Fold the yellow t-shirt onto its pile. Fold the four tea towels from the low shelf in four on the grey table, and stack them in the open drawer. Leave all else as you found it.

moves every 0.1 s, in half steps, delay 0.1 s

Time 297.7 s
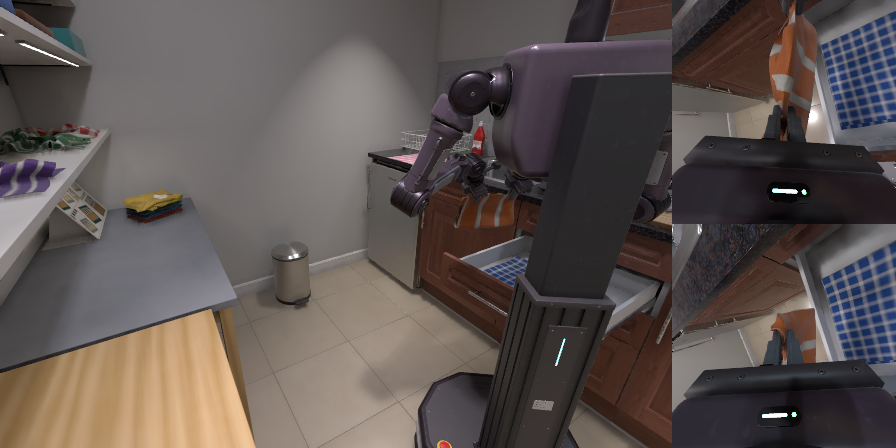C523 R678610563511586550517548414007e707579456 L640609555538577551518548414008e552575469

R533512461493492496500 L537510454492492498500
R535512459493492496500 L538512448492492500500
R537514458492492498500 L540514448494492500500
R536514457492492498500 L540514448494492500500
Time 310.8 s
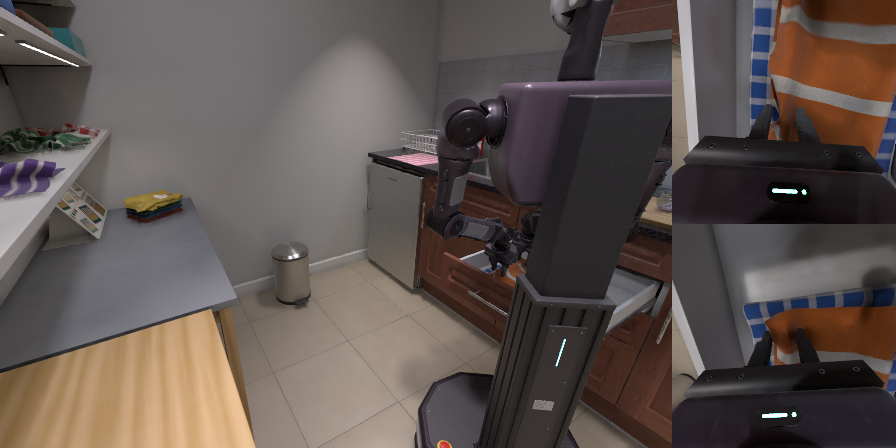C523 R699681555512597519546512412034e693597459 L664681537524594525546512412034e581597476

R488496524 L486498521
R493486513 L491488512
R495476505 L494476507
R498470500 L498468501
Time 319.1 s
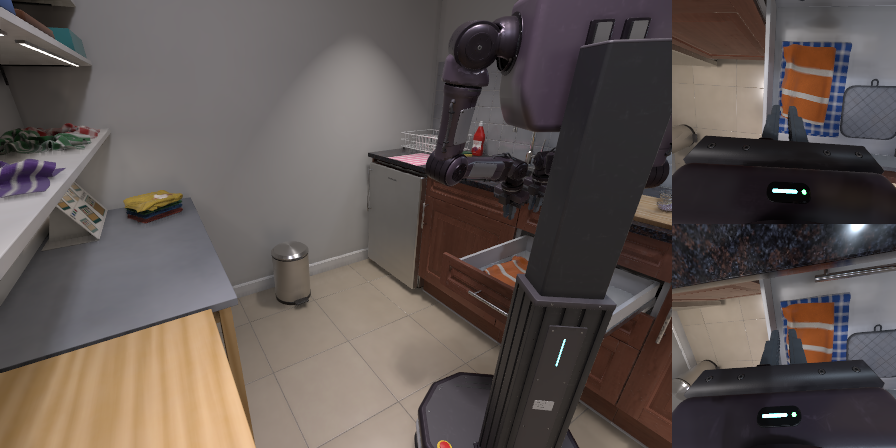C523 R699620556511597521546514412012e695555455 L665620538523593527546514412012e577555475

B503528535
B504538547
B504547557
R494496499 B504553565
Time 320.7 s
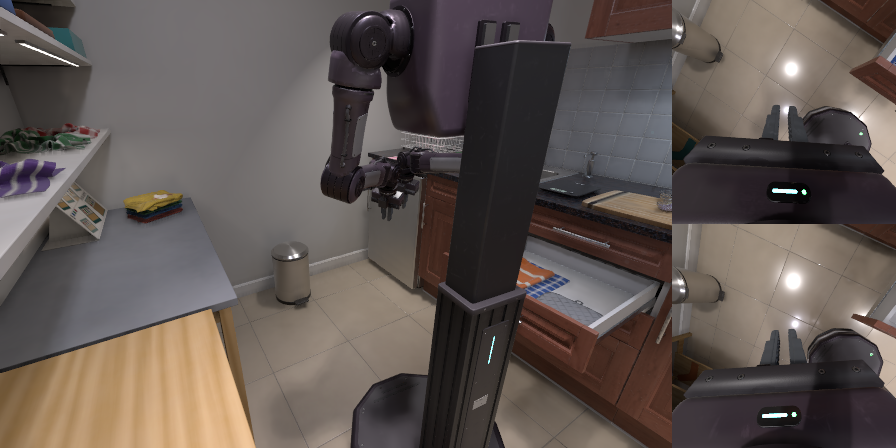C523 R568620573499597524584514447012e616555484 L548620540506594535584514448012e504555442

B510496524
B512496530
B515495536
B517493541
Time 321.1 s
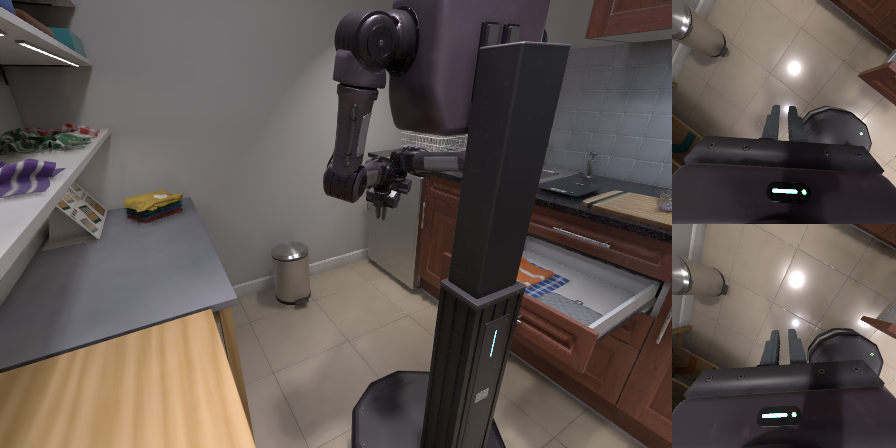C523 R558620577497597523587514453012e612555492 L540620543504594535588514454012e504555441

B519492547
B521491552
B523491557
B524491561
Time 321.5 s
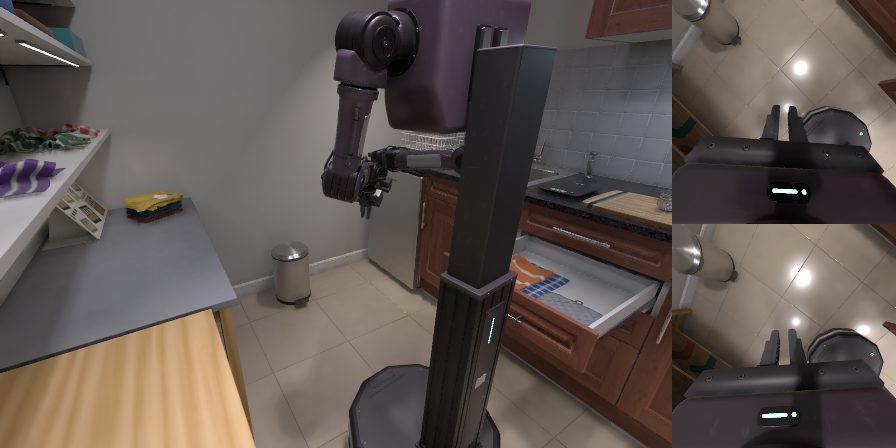C523 R538620583493597523593514466012e604555506 L525620546499594535593514467012e503555440

B526490566
B528489569
B530489572
B531488575
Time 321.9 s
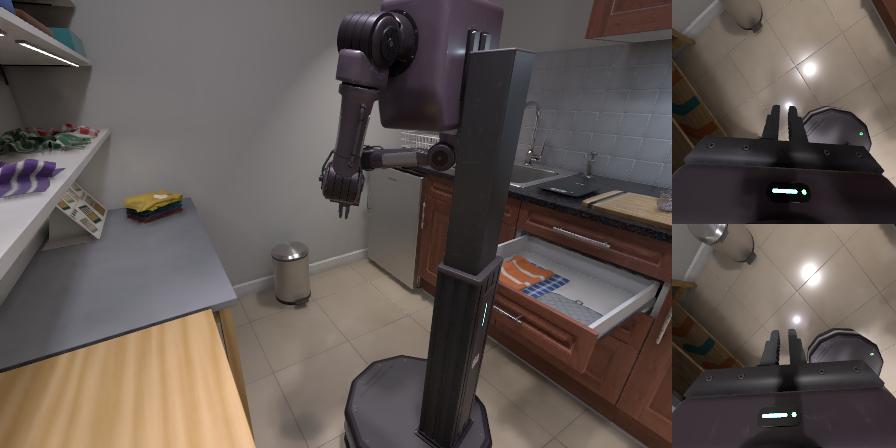C523 R507620585489597521598514486012e588555523 L502620547492594534598514486012e503555439

B532488578
B532488580
B533488582
B533488582
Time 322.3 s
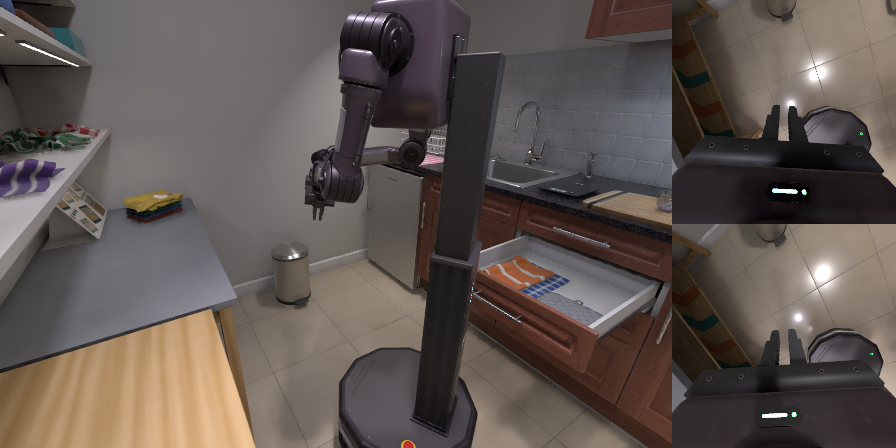C523 R472620581484597517599514510012e565555539 L476620542484594531599514510012e502555437

B534488582
B534488582
B533488582
B532488581
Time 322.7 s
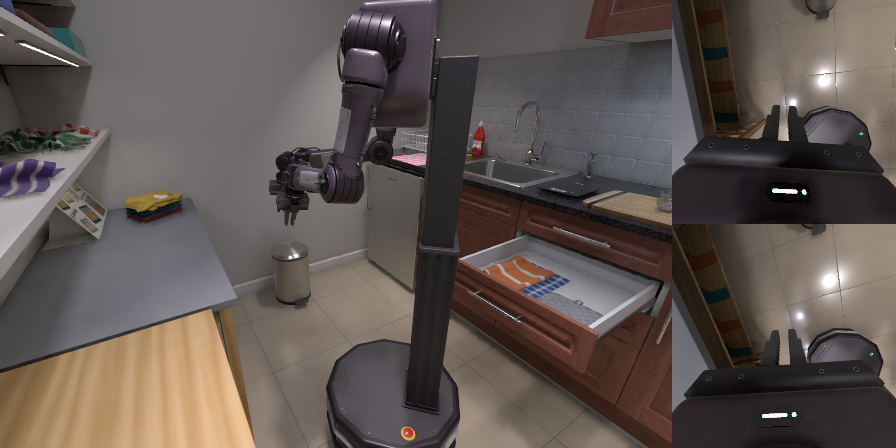C523 R436620566480597513593514534012e536555550 L450620530476594526593514535012e502555435

B532488579
B531488576
B530488574
B529489571
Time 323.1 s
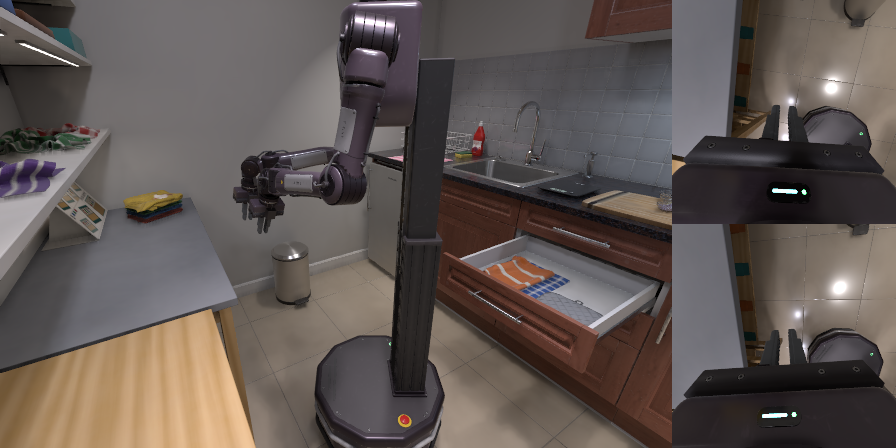C523 R407620544478597508581514556012e508555553 L429620512471594519581514557012e503555433

B527490567
B525490563
B524490559
B522491554
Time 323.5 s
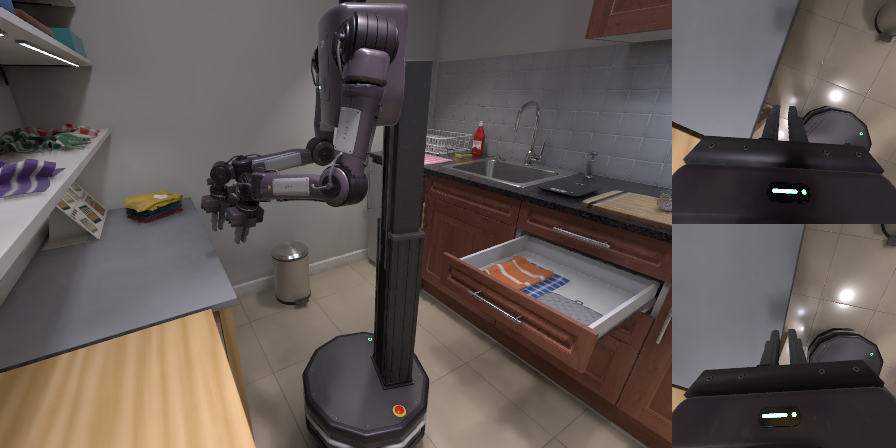C523 R386620520477597503568514572012e484555550 L415620493467594513567514573012e504555432

B520492549
B518493544
B515494538
B512495532
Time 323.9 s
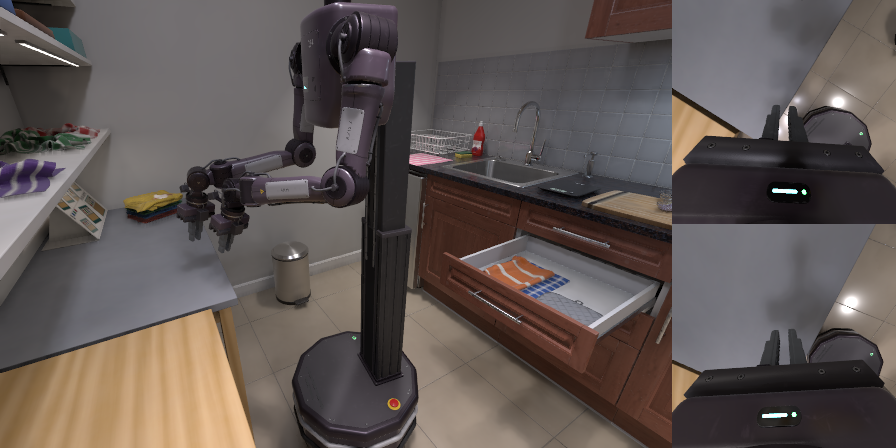C523 R375620499477597499556514582012e466555544 L407620478466594507555514582012e505555431

B510496526
B508496520
B506497513
B503499507
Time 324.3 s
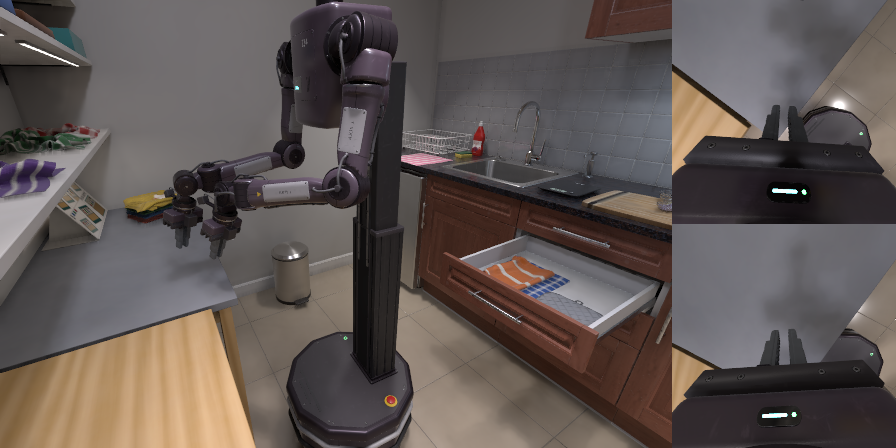C523 R370620487477597497549514586012e457555540 L404620469465594505548514587012e505555430

hold
hold
hold
R500490498501498502500 L502492492500498502500
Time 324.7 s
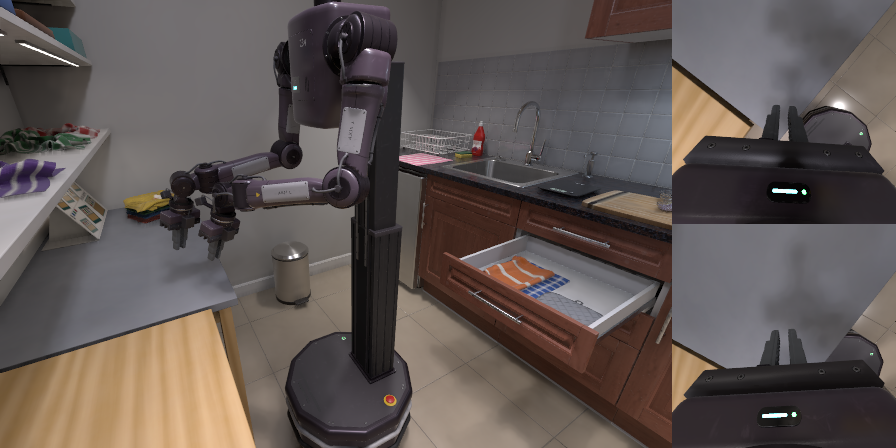C523 R370620486477597497547514587012e456555540 L404620468465594504547514587012e505555430

R497480497501494504500 L500486484501494502500
R495470497500490506500 L502478476503492503500
R495462497502486509503 L502472468503490505503
R493450494503484511500 L502462459502486507500
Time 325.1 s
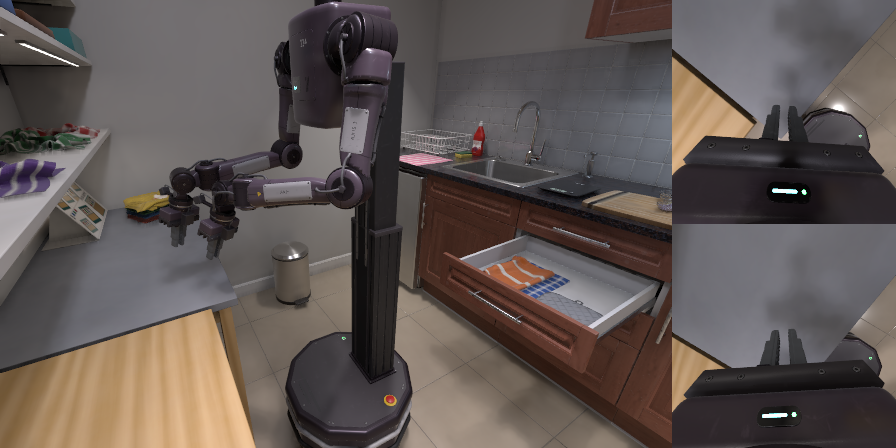C523 R369617485474596496543515589012e456555541 L404617464463593504543513589012e508555429

R492442492503482513505 L502454451502484509504
R490432489502478515500 L498446442503482511500
R489424487504474517500 L497440439503480511506
R490420483504474517500 L494434441503478511500
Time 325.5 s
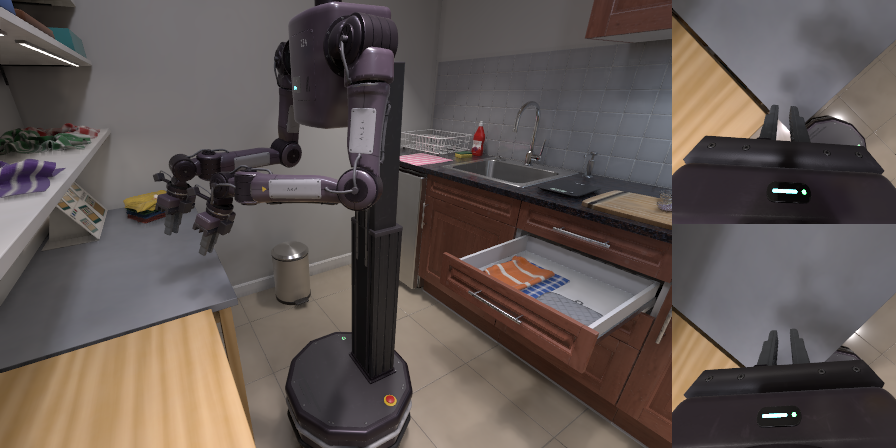C523 R367604483465593494528517594017e454555546 L404608454457590501532514594016e514555426

R493420480502476517504 L492432440503476511500
R499418473502476517500 L492428440505474512500
R502414468504474517500 L494422443505474512504
R505412462504474517500 L494418443505474514500
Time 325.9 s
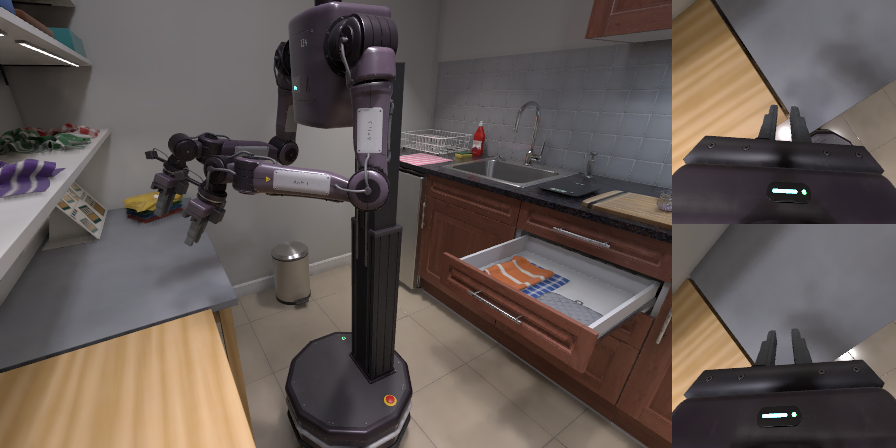C523 R365586479455588488507517598021e450554551 L402592440450586495513513598018e518555426

R506414458502476515504 L494414441505474514500
R507416456504476516500 L494414441505474514500
R509418455504476517500 L492414442505474514504
R509422455502476517500 L489414446505474514500
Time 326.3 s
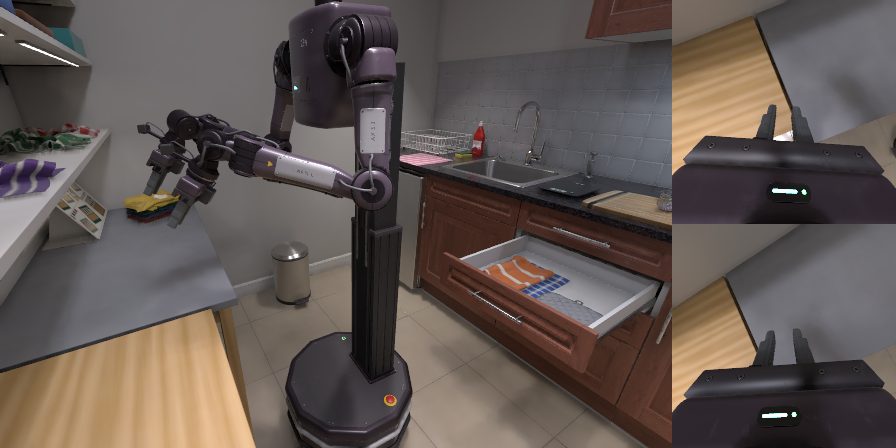C523 R366567469447582481485514598025e444552550 L400573427443581488492509599022e519555427

R507426454502476515503 L488416450505474514500
R503432457502476515500 L486422451503474511500
R500440461502476517500 L479428453503474511504
R494450467502478515500 L473436458505474514500
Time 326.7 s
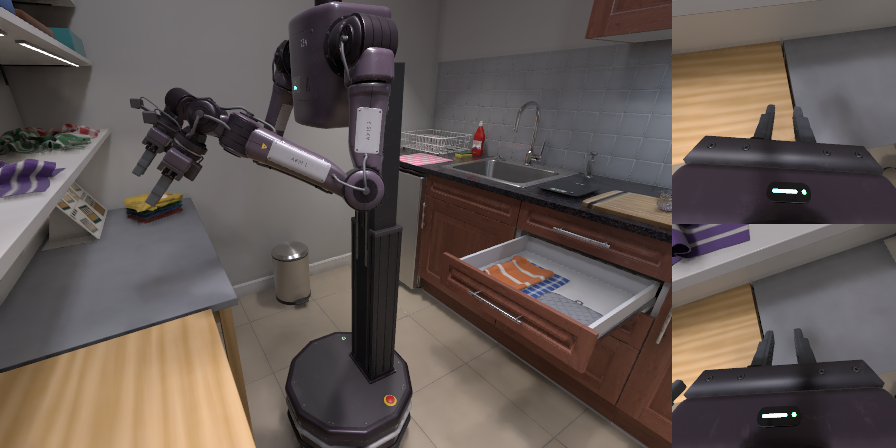C523 R367551459441576472466509594028e438550546 L398555415438576479471503596026e512554424

R488460472503482513503 L468446463505476514500
R476466473 L460456469502482509500
R462470472500498502500 L451462473501490504500
R447474466 L440468468
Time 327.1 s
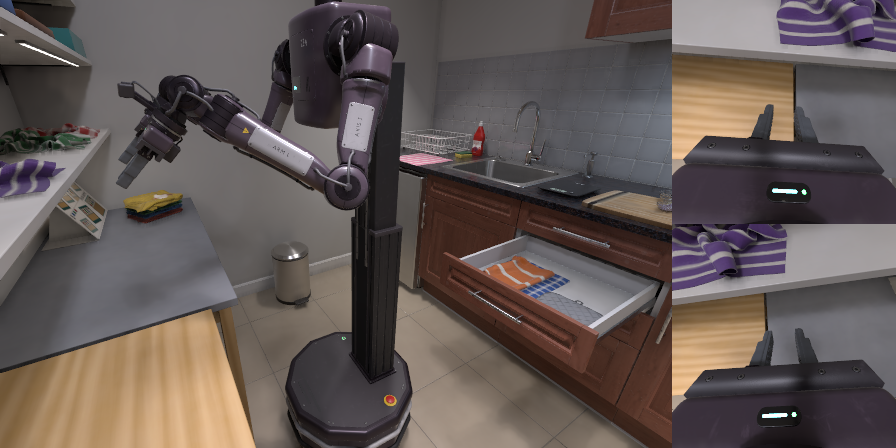C523 R364541452438571466454503589031e435549540 L390543406437571470455497589030e502551416

R438476462 L432472466500500502503
R435480463 L432478468
R440486468500500500503 L437482472500500500504
R451490475 L448486477
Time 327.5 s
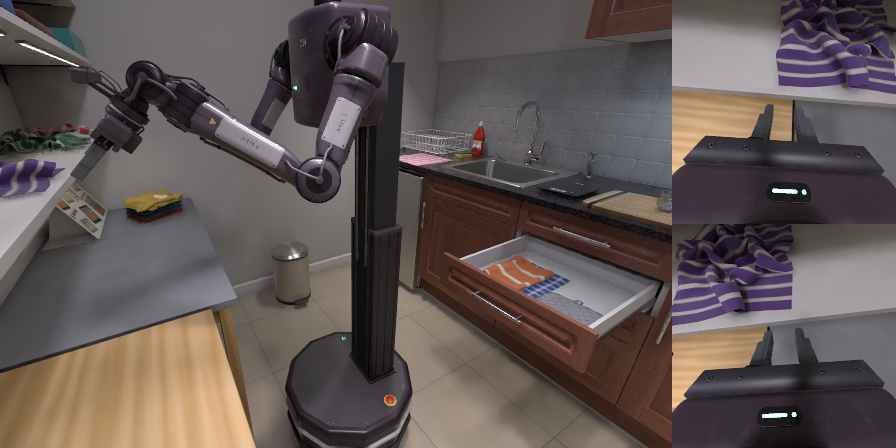C523 R350536444439571465454503589031e428544527 L375537398436571469453497588030e487546418

R459490481 L457488481
R470494486 L470492486
R480496491 L480494491
R491498496 L491496496
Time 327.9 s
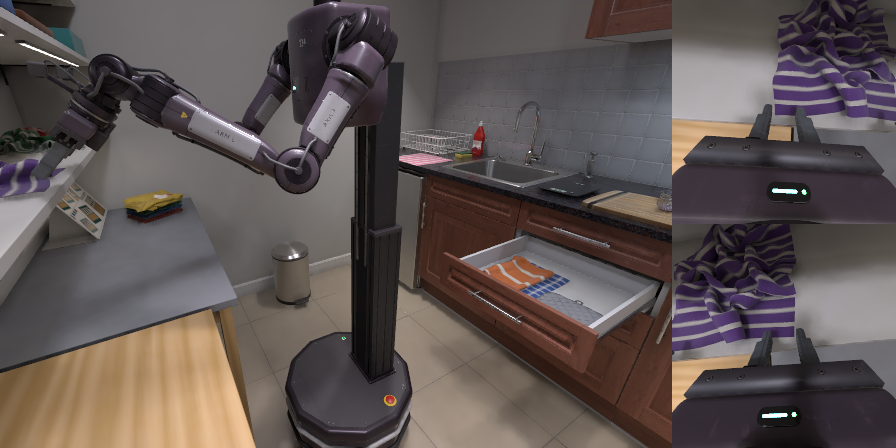C523 R340535438439571465454503589034e423538521 L364535393437571469453497588034e478541418

hold
hold
hold
hold
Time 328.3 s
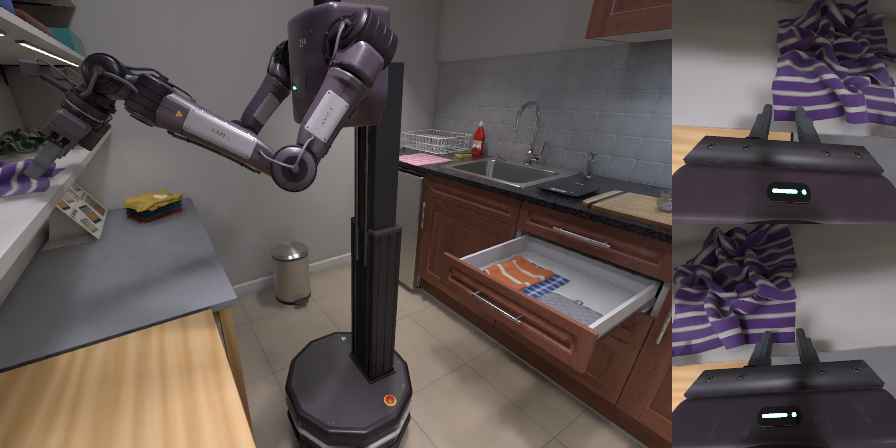C523 R338535438439571465454503589034e422538520 L363535393436571469453496588034e477540418

L502500500
R503500505
hold
L504498501
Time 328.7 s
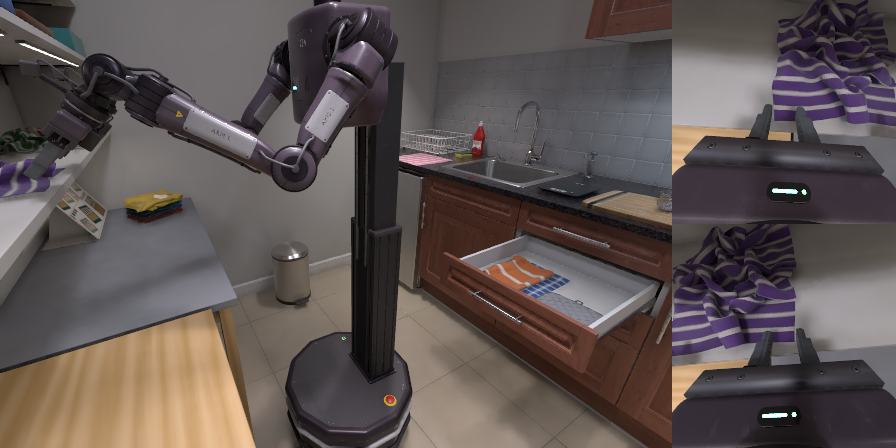C523 R338535438439571465454503589034e422538520 L363535393436571469453496588034e477540418

hold
hold
R494504499 L497506497
R486512497500500502497 L490512491
R485516494 L486514488
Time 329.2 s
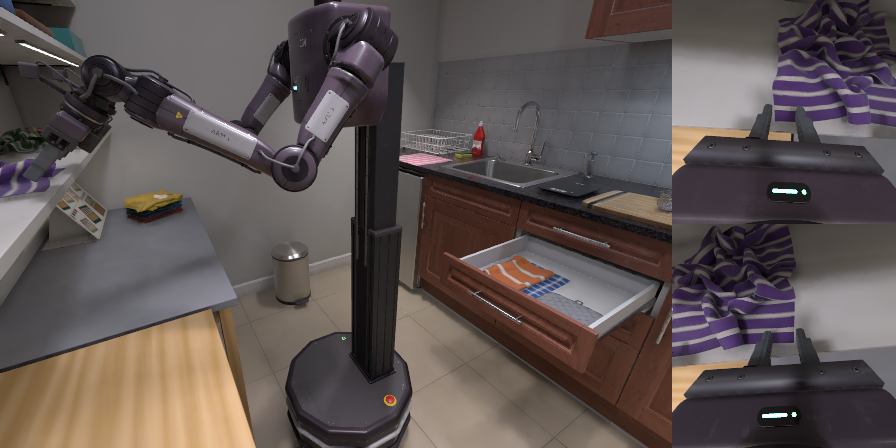C523 R337536438438571465454503589034e422538520 L362536392437571469453497588034e477540418

R487514495 L488514491
R492510498 L493512496
R500508500 L498508500
R501508502 L502506500
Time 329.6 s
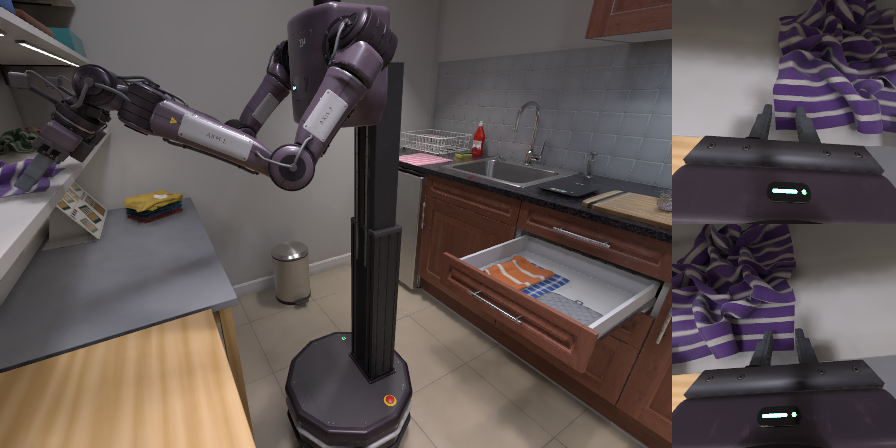C523 R334539436438570465454503589031e421537520 L359540390437571469453496588034e476540418

R501508502 L504506501
R502506500 L502506500
R502506500500500500495 L500506500500500500493
R502504500 L500504502
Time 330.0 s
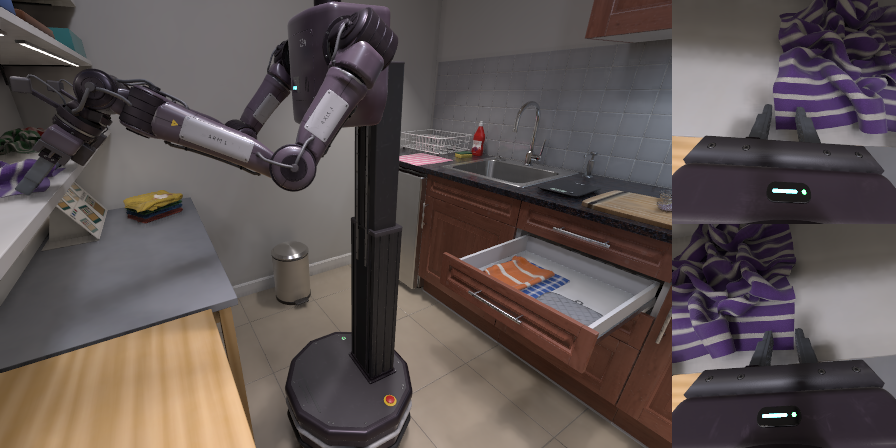C523 R334541436438570465454503589026e422537521 L359541390436571469453496588034e477540418

R502502499500500500495 L501502504500500500488
R503500497 L501502504
R503502497500500498495 L501502502500500500492
L501502504
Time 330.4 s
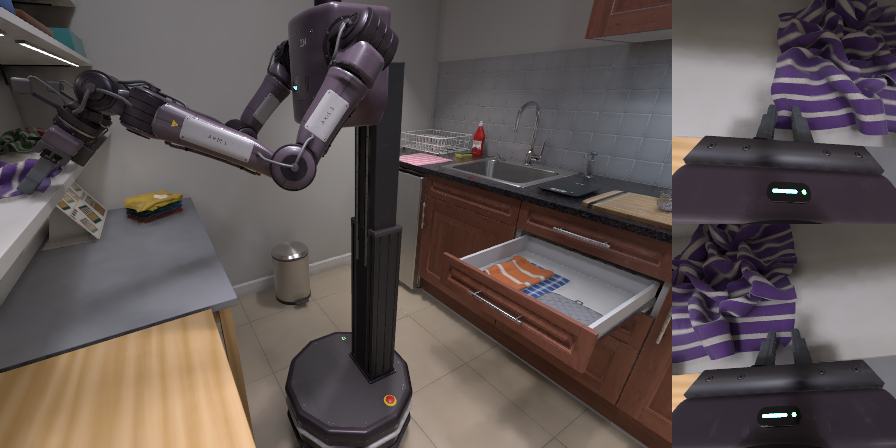C523 R334541436438570465454503589017e422537521 L359541390436570469453496588017e476540418

R504502499500500500494 L501502504500500500494
R505502497
R502502499500500500497 L501502504500500498497
R502502499 L499502504
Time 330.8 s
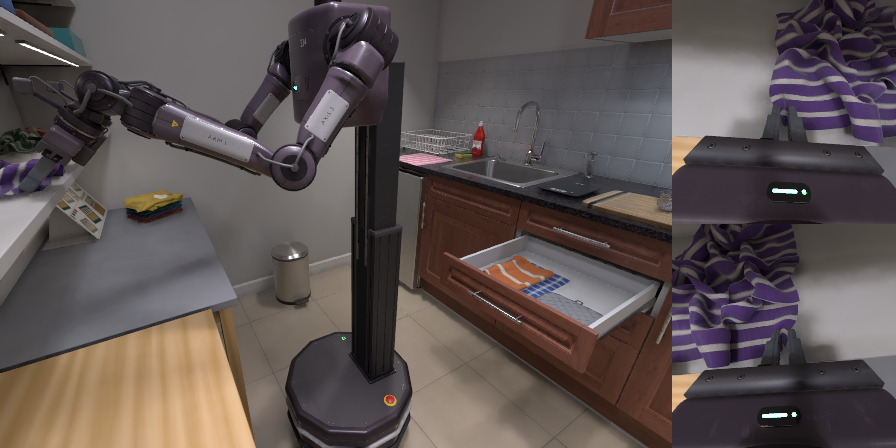C523 R335541435438570465454503589006e422537520 L359541391436570469453496588006e477540418

R502502499500500498495 L499504504500500500495
R503502497 L499504504
L501504504
R502502499
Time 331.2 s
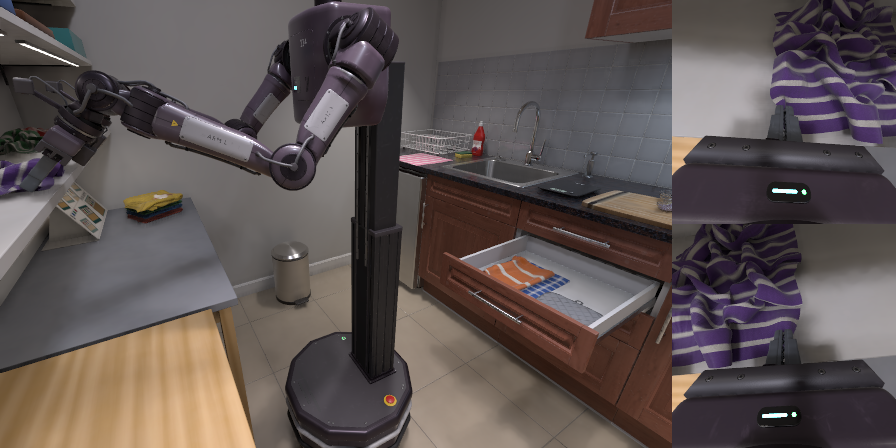C523 R335541434438570465454504589002e421537520 L358541392436570469453496588002e476540418

hold
hold
R507494506 L508494502
R514484510 L516484504
R522468518 L525470506
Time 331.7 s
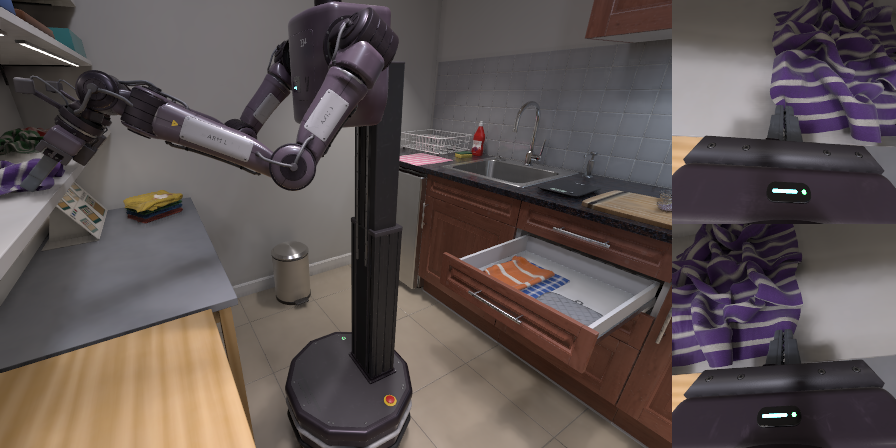C523 R336541435439571465454504589002e422537520 L359541392436570469453496588002e476540418

R530458526 L535458509
R538458530 L545456511
R539462533 L548460512
R539468535 L548468514
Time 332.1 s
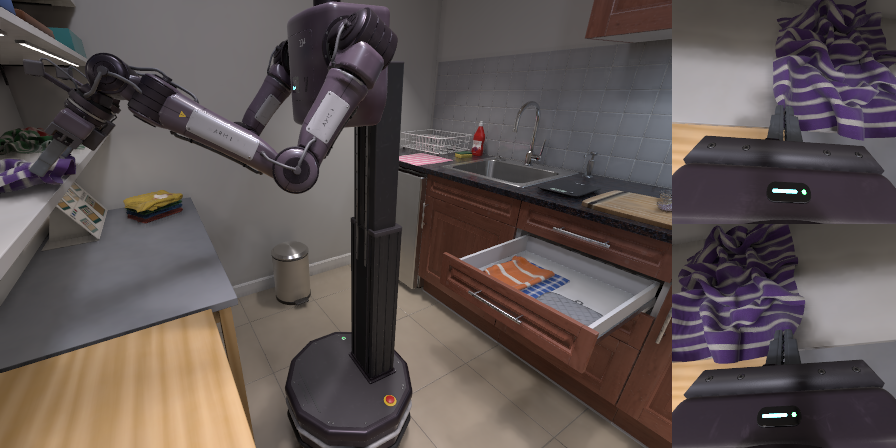C523 R341534439439571465454504588002e424539521 L365533393436570469453496588002e479541418

R541470535 L547472516
R543474536 L551474517
R545476536 L555474518
R548478537 L557478521
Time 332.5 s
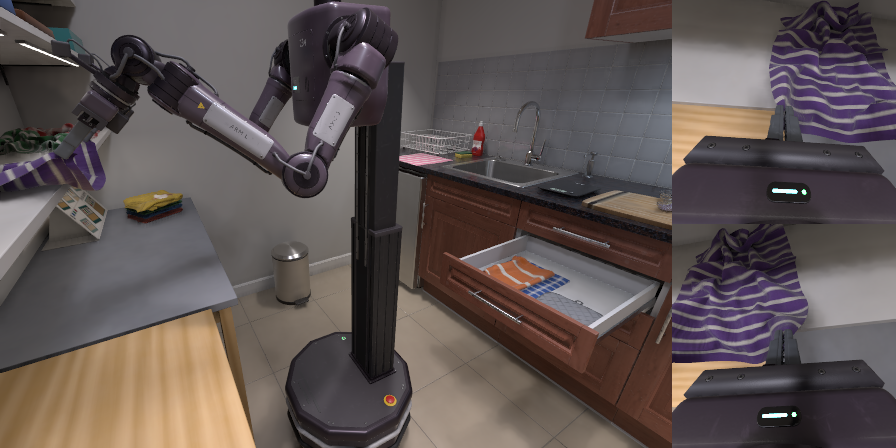C523 R350527447439571465454504589002e428543524 L376527397436570469453496588002e483544418

R552480540 L559480521
R550486539 L558486523
R546490537e525516508 L552490521
R536494528e521512505 L541494517
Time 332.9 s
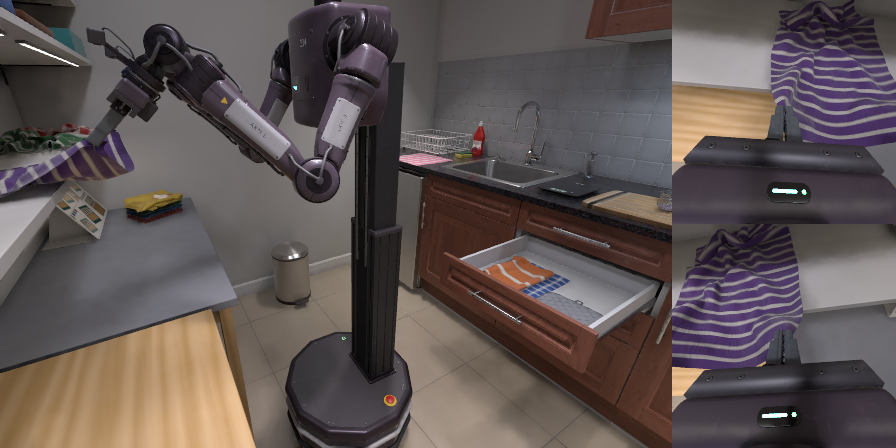C523 R361523456438571465454504589002e433547528 L389523402436570469453496588002e489547419

R524496519e514506503 L528498513
R512498509e506502501 L515498508
hold
hold
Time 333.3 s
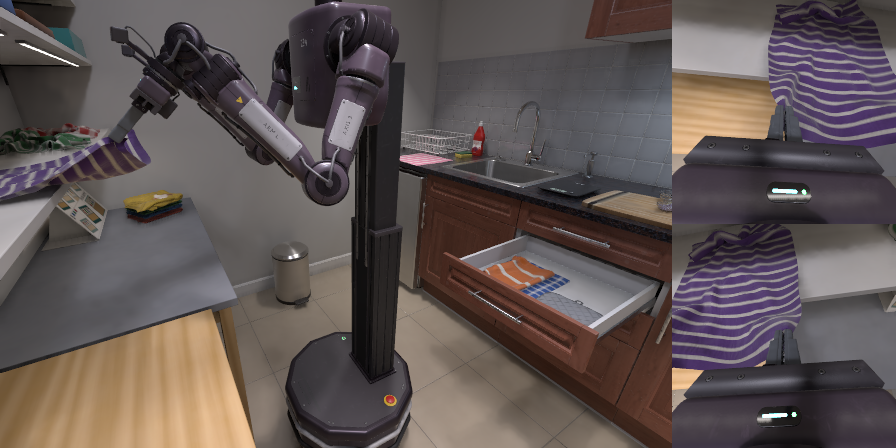C523 R366522460439571465454504589002e437549529 L395522404436570469453496588002e493549419

hold
hold
hold
hold
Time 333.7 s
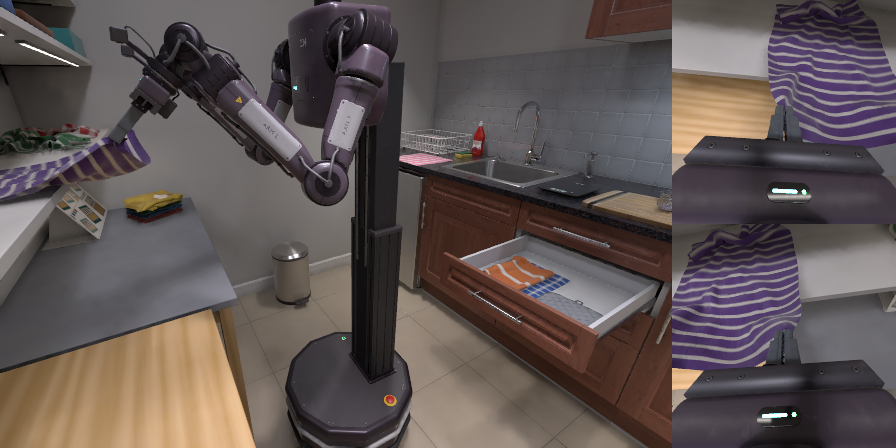C523 R366522460439571465454504589002e437549529 L395522404436571469453496588002e493549419

hold
hold
B499499500
B494494501
B486487501
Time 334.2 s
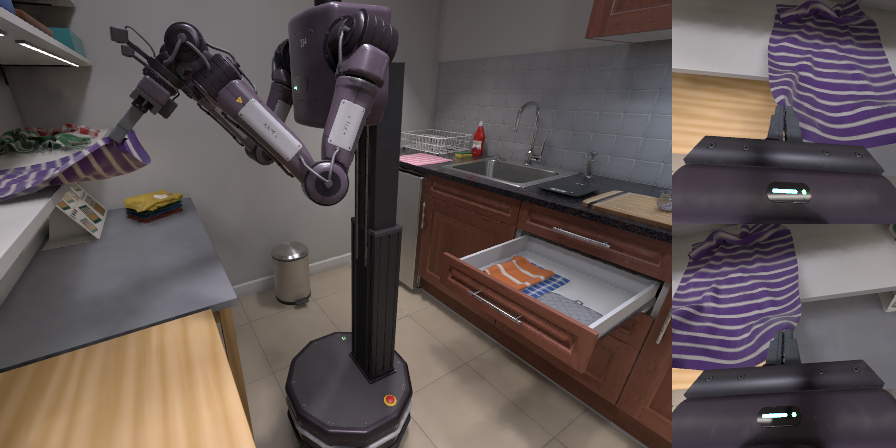C523 R366522460439571465454504589002e437549529 L395522404436571469453496588002e493549419

B478480501
B472473501
L505494514498500500500 B466467502
B461463502
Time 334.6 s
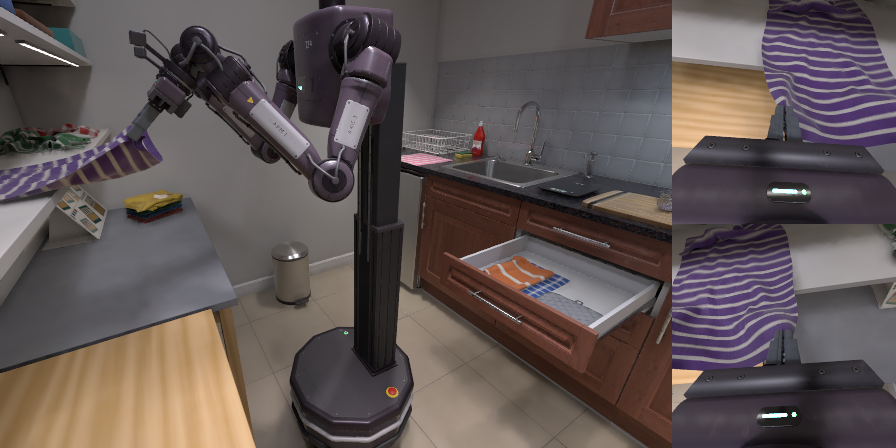C523 R370522470439571465453503588002e441549540 L400522415436571469453496588002e498549430

B457460502
B454457502
B453456502
B453456502
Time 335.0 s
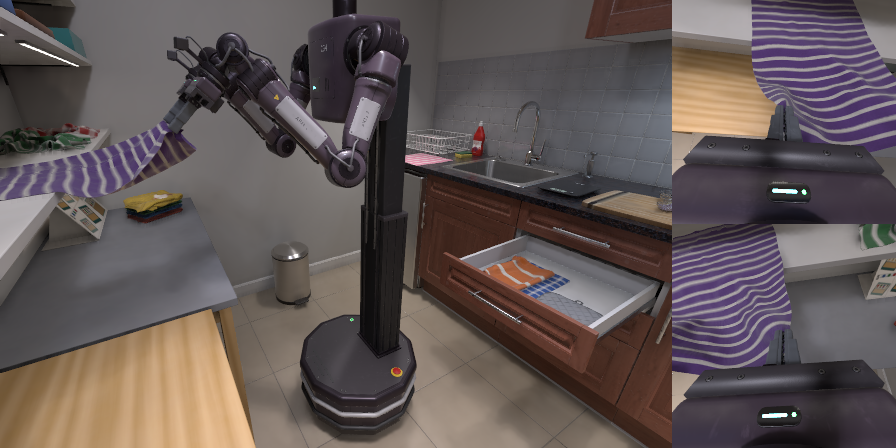C523 R379522494439571464453504588002e450549564 L409522439437571469453496588002e507549454

B454456503
B455458503
B459461502
B463466501
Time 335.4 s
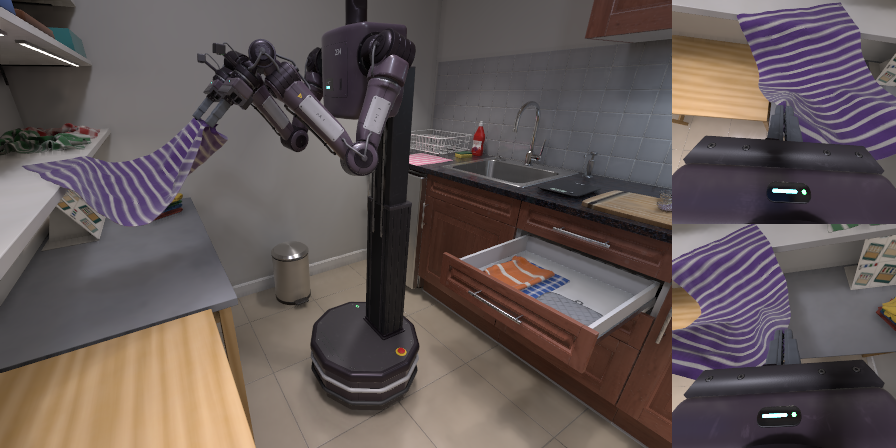C523 R389522521439571464452504588002e459549591 L420522466437571468452497588002e517549481

B469471501
R501500494 B475476501
B482483501
B489490501
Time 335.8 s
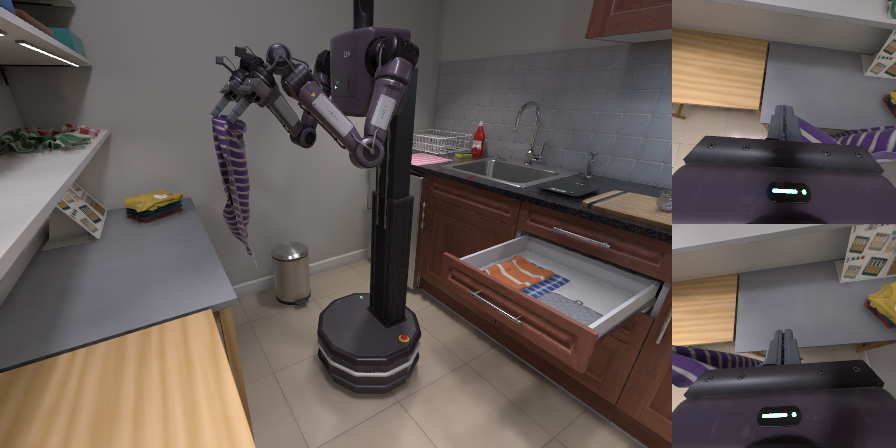C523 R396522539439571463452504588002e465549609 L426522484437571468451497587002e523549500

hold
hold
hold
hold
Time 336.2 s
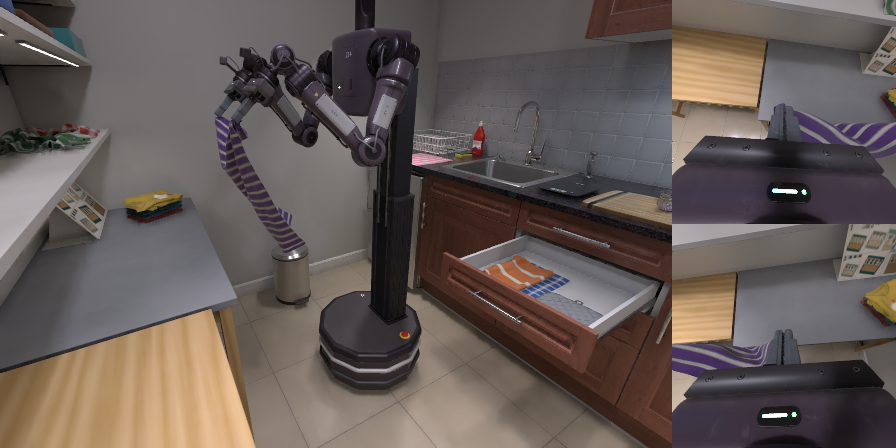C523 R397522542440571464452504587002e466549612 L427522487437571468451497587002e525549504

hold
hold
hold
hold
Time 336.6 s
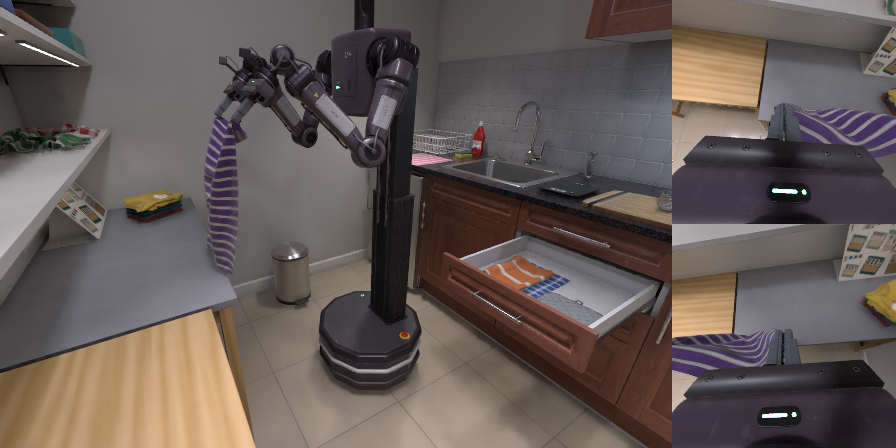C523 R397522542439571464452504587002e467549613 L428522487437571468451496587002e525549503

hold
hold
hold
hold
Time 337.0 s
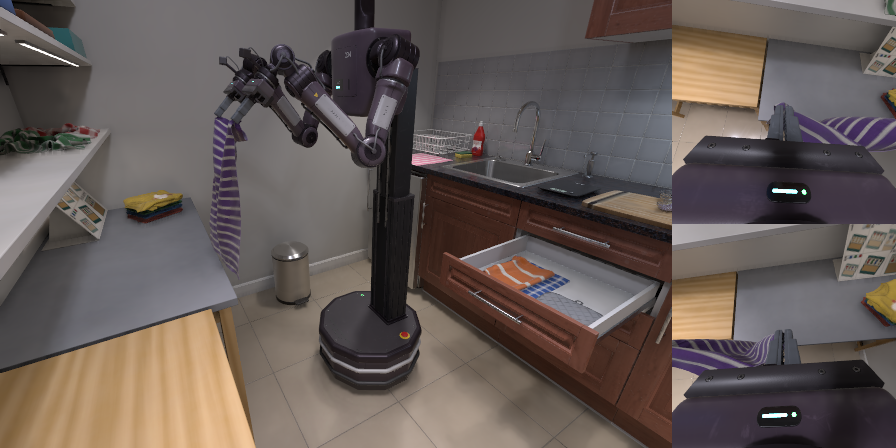C523 R397522542440571464452504587002e467549613 L427522487437571468451496587002e525549503

hold
hold
hold
hold
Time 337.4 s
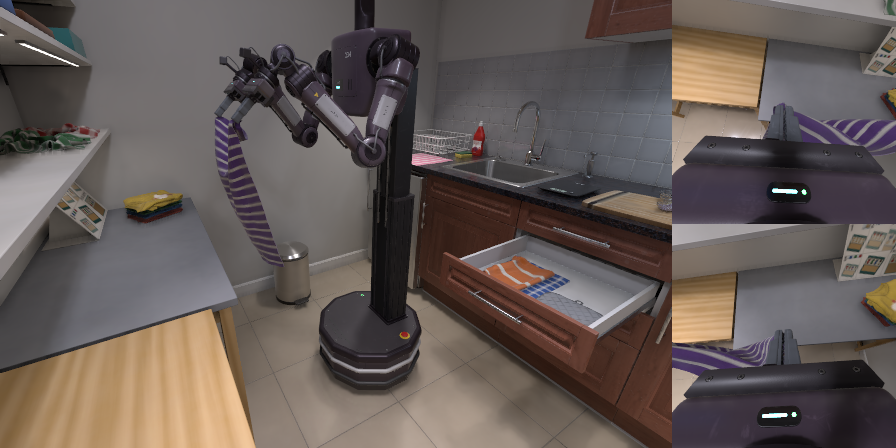C523 R397522542439571464452504587002e467549613 L428522487437571468451496587002e525549503

hold
hold
hold
hold
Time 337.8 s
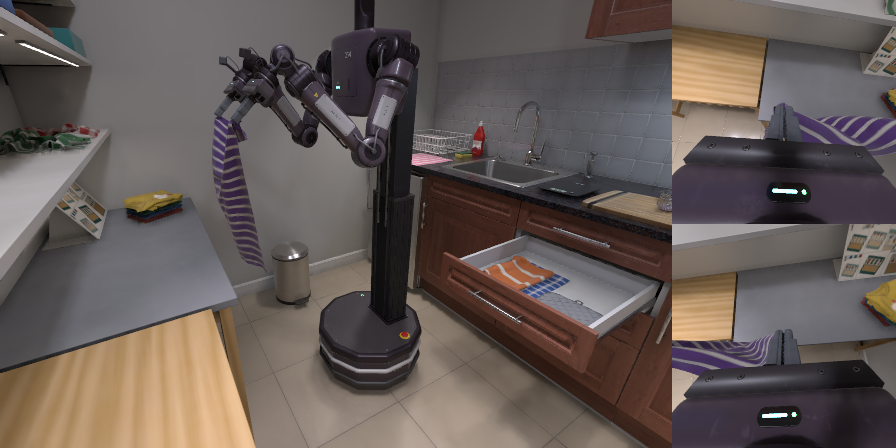C523 R397522542439571464452504587002e467549613 L428522487437571468451496587002e525549503

hold
hold
hold
hold
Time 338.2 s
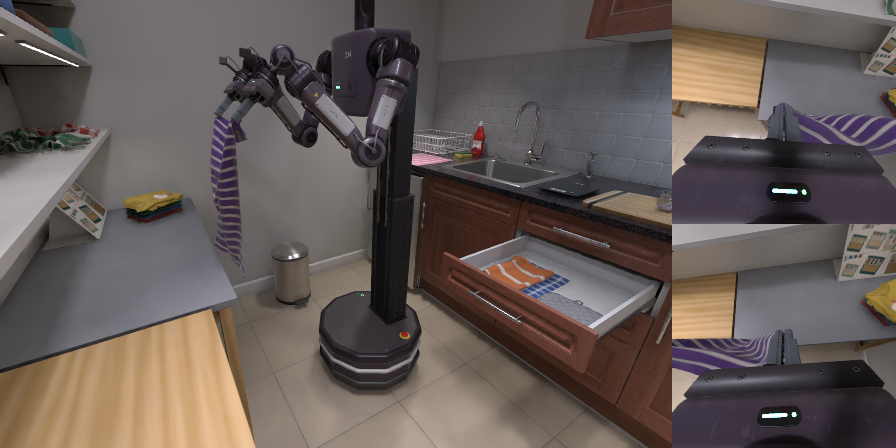C523 R397522542439571464452504587002e467549613 L428522487437571468451496587002e525549503

hold
hold
hold
hold
